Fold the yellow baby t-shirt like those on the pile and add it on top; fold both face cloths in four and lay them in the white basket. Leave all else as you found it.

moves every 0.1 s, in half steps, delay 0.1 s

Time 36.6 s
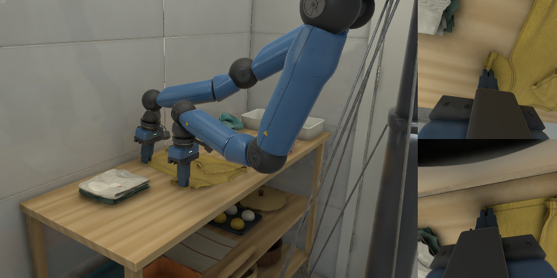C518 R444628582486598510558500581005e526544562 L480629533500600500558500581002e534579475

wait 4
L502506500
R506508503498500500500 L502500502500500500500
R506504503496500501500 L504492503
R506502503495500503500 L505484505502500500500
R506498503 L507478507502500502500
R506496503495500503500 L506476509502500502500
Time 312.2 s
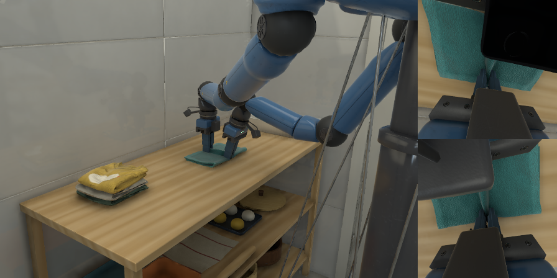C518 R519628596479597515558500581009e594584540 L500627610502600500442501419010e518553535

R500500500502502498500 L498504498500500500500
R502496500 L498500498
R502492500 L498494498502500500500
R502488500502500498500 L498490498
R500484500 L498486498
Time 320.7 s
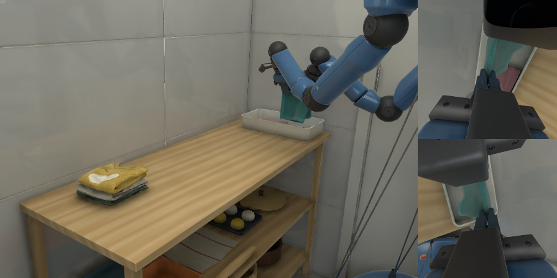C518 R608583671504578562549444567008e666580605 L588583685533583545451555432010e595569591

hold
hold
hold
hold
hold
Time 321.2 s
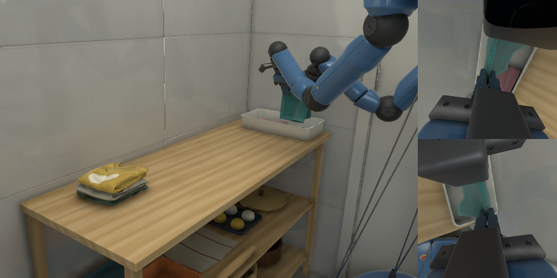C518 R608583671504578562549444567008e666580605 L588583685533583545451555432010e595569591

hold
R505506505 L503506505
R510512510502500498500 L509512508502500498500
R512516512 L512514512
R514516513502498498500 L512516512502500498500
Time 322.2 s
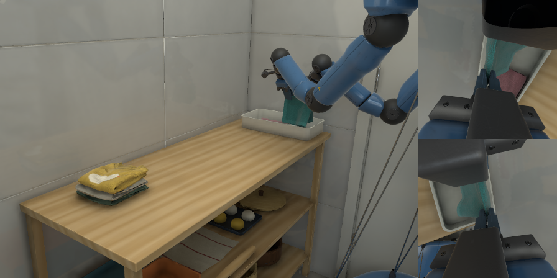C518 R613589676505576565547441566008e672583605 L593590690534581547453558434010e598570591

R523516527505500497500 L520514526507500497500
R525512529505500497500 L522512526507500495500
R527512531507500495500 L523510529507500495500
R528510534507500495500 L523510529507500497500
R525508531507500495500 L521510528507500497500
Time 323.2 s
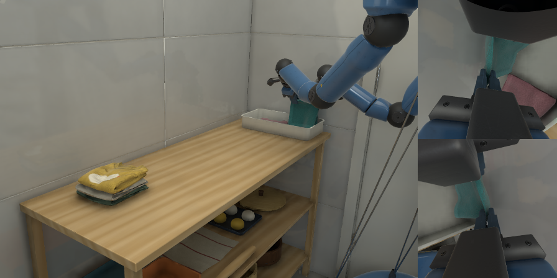C518 R624597691508569572542432560008e679586606 L603597703539574555457568440010e601567594

R506508503502500498500 L503508505
R506508503 L502508502
R504506503 L500506500502500498500
R502504500 L498504500
hold
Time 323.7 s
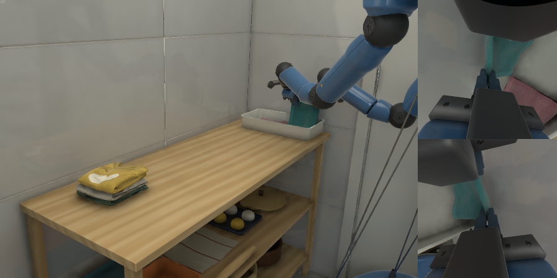C518 R625599693509568573542431559008e680587606 L604599704540572557458569441010e601567594

hold
hold
R498498491 L495498493498500502500
R493498482498502500500 L490500488495498503500
R490500480496502501500 L488500486495498503500
R488500479496502501500 L487498483497500504500
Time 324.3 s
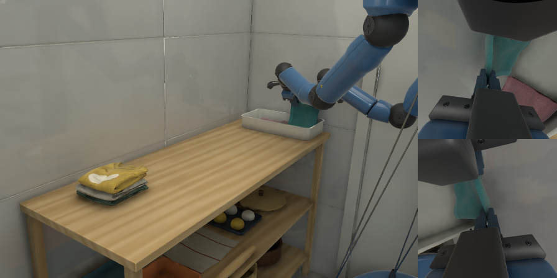C518 R624600691509568572542431559008e680587605 L603600703540573556458568440010e601568594

R486498477496502501500 L485498483495500505500
R486498475493502503500 L485500481495500505500
R485500473493502503500 L484500479495500505500
R483502470493502503500 L482502474493498505500
R480504468491502504500 L479502472491498506500
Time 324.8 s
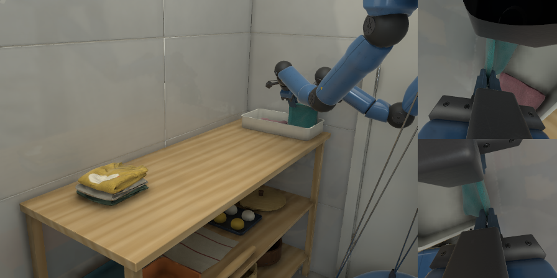C518 R620600685509572569544436562008e678586604 L600600698537577552455564437010e600570592

R476506463489502506500 L477506469488500508500
R475510461486500508500 L476510467488500510500
R475512461486500508500 L476514465488500510500
R476516463484502507500 L476516467486500510500
R480518468484502507500 L477518469486500510500
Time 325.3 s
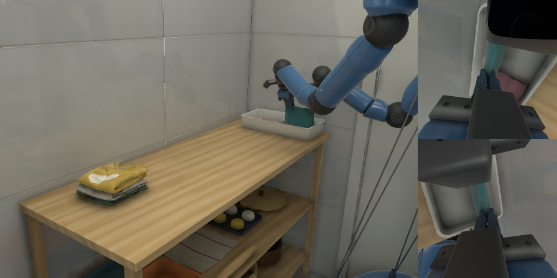C518 R614602676505579561548445568008e676586603 L594602690531584545452554431010e600572589

R483520472484502507500 L481520472486500512500
R484524475482502507500 L482524474486500512500
R486526477482502509500 L484526479486500512500
R487526481484500509500 L485526481486500510500
R491524484486500508500 L488524486486500510500
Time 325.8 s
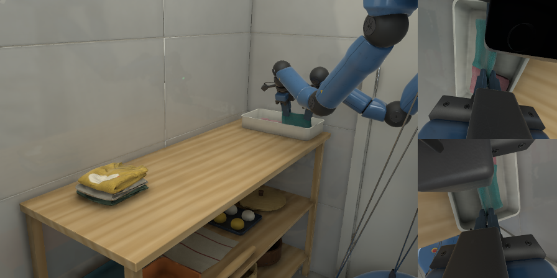C518 R609609669500587549553459574008e675585604 L590608683523591533447541425009e600572589

R492522486487502506500 L490522488488500508500
R494522489489502506500 L492520490491500506500
R496520491491500504500 L494520491491500506500
R495518493491500504500 L495518493493500505500
R495516493491500504500 L495516495493500505500
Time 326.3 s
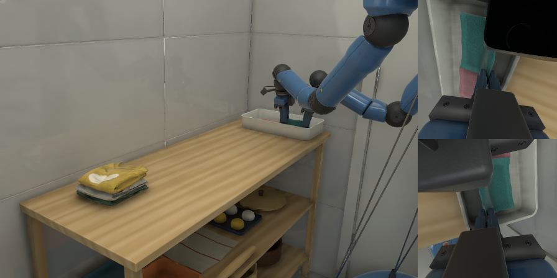C518 R607615666495592540555469577008e675585604 L587615679517596523445529422009e600571590

R497516493493500505500 L495516495493500505500
R499516496493500505500 L497514495493500505500
R498514498493500503500 L496512497495500503500
R498512498493500503500 L498512500495500503500
R498510498493500503500 L498512500495500503500
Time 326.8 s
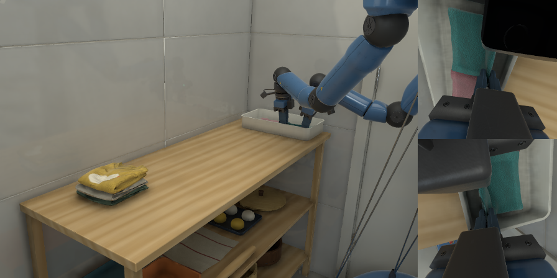C518 R606619665492594534556476579008e676586605 L586619678514597517444522420009e600570592

R500510498495500503500 L498510500495500503500
R500506498 L498506500
hold
hold
R502500500498500500513 L502498502500500500512
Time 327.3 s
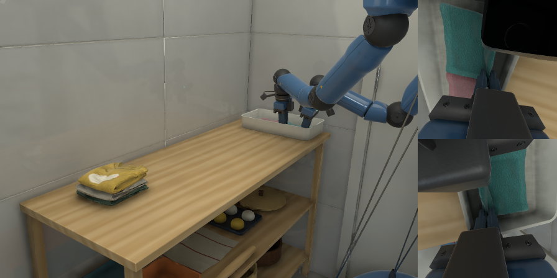C518 R606621665490594531557480580008e677586605 L586621678512598514443519420009e601568593

R504498503496500499500 L503498505
hold
R504498501 L502498502
R502498500 L502498502
hold
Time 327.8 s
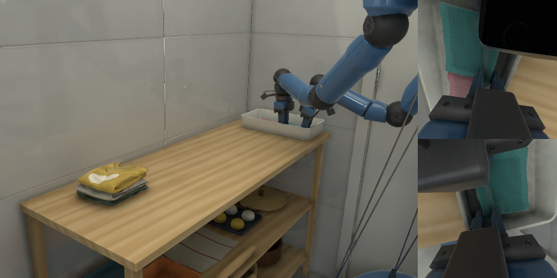C518 R606621665490595530557481580021e677586605 L586621679512598514443519420021e601568593

R500496502 L502498500
L500496500
R500494500 L500492500502500500500
R500490498502500502500 L498490498
R498484498 L499486496
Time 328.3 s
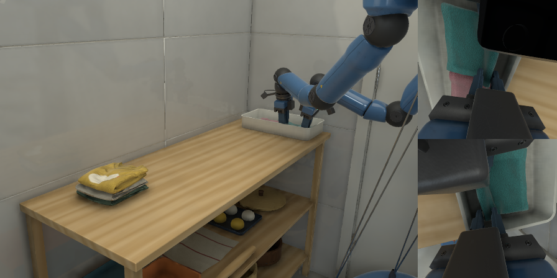C518 R606620665490595530557481580021e677585606 L586620679512598515443519420021e601568594

R498480498502500500500 L499480496
R498476500 L498478498502500498497
R498476500504500501500 L496476497502500498509
R498474500506498501500 L498474500502500498490
R498474498508498499500 L498472500505500497500
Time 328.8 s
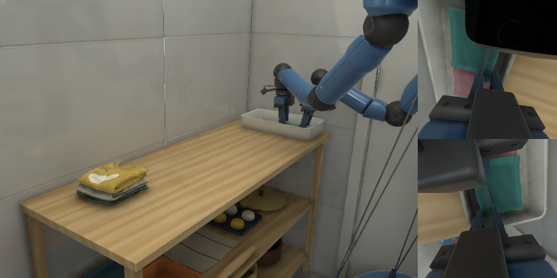C518 R606614665489594532557479580021e676585606 L586614678513598516444521420018e600569593

R498470500508498499500 L500470500507500495500
R498468502508498499500 L500470502507500497500
R498466502510500500500 L500466502507500497500
R499462504510500500500 L500462502507500495500
R499460504508498499500 L499460504507498495500
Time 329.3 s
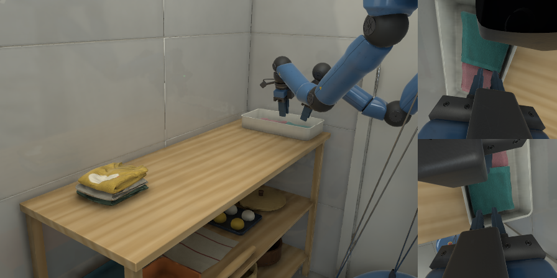C518 R605606665489591540556472578021e675585605 L586606679516596523444528422020e599569592

R499458504508498499500 L499458506507498497500
R499456504510498500500 L499456504505500497508
R499456504508500499500 L499456504505500497500
R500472502504500501500 L499472504
hold
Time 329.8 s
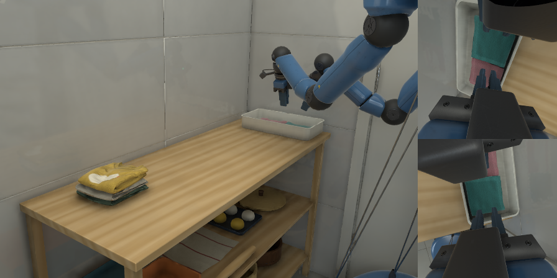C518 R605594666488588547555467577021e672583605 L585594680519594528446534423011e598568593

L502500500
hold
hold
hold
R503494496504498503505 L496492487504502503505
R505486495505498505511 L492486476507502503511
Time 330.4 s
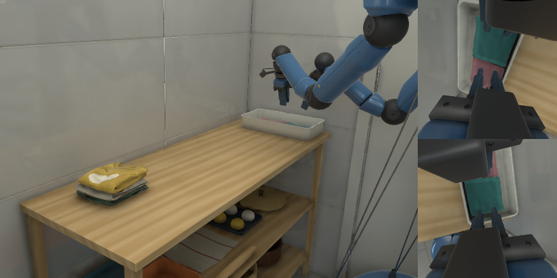C518 R605594667488588547555467577021e672583605 L585594680519594528446534423020e598567593

R505482493505498507500 L492480468509500506500
R506480491505496507518 L490480466509500508518
R508478489507496507500 L489478463511502508500
R508478491507496507509 L487476461511502508512
R508476491506496509500 L486474457513502508500
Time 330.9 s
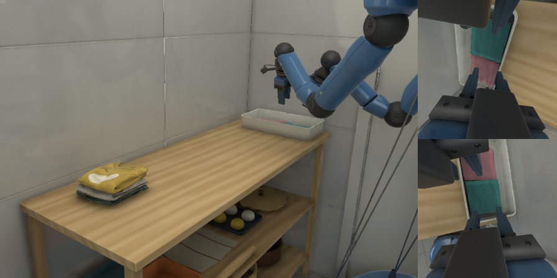C518 R607590665481584551554466577039e675586603 L583589672514592536443537427038e598574586

R510474490508494512510 L485472450513502508510
R510470488508494512500 L483470448514502511500
R510468488508494512509 L484468446514502511509
R510470488510494512500 L484468446514502511500
R510470488510496512509 L484468446514502511509
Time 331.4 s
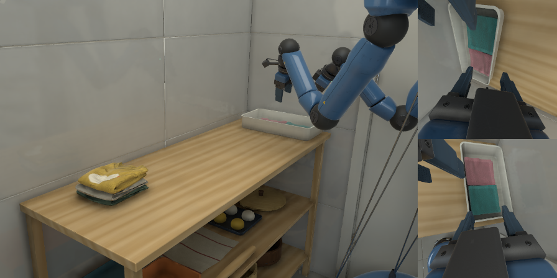C518 R609582662470578555554466577067e680588600 L579581658506588547438541433067e599582575

R510472488508496512500 L483468448514502511500
R510472490508496510507 L483470450514502511507
R510474492508496510500 L486474455513502508500
R508476491506496509506 L487476459511500508506
R508480491505496507500 L489476463509500508500
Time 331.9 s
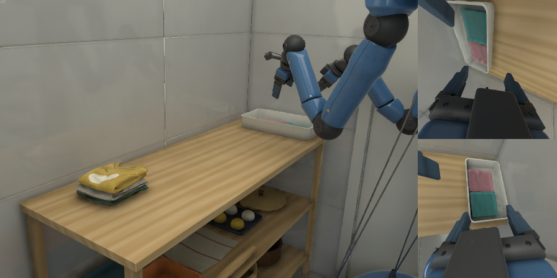C518 R612574659460569560554465576083e685591597 L574573644499581559433543440083e599587565

R507482493505496507505 L490480468509502506505
R507484493505496507500 L489482472509502506500
R505486495505498507500 L493484474507500505500
R503490496 L495490485504500503500
hold
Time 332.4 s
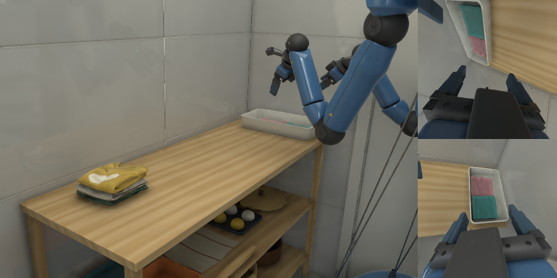C518 R614570657453563562554466577094e688592595 L571567636494575566430544444094e599589559

L500500500
hold
hold
hold
hold
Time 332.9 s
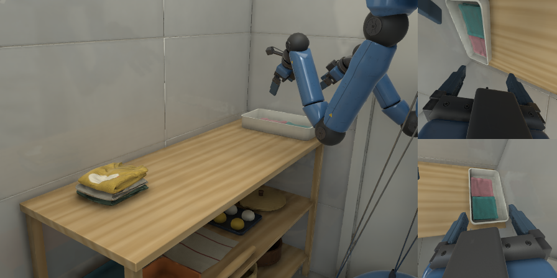C518 R614569657453563562554466577094e688592595 L571567635494575566430544444094e599589559

hold
hold
hold
hold
hold
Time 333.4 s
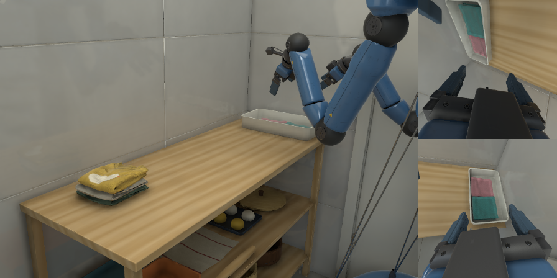C518 R614569657453563562554466577094e688592595 L571567635494575566430544444094e599589559

done
